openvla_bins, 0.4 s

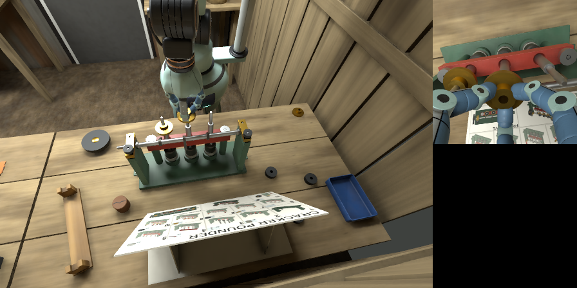R -83 -91 572, -5 54 84, 88 43 -23, 18, tips 0 -18 146, 14 8 146, -14 9 145. Base. Camera 685, 4 -57 -82

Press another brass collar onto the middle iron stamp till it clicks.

128 133 134 128 128 128 6 128 128 128 128 128 128 128 128 128 128 128 128
